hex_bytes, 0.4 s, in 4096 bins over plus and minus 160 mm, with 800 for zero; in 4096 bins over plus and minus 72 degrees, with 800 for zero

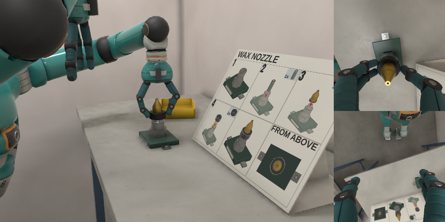R -180 83 648, 0 100 0, -7 0 100, 126, tips 0 -75 146, 12 74 147, -12 74 147. L -31 250 905, 0 100 0, 99 0 13, 47, tips 0 32 145, 12 -32 146, -12 -32 147. Base. Camera 342, -1 27 96, 100 2 0

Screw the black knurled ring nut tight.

80080080080080080000080080080080080080080080080080D7F88007F98072819BC80080F8018007F0800800800800800800800
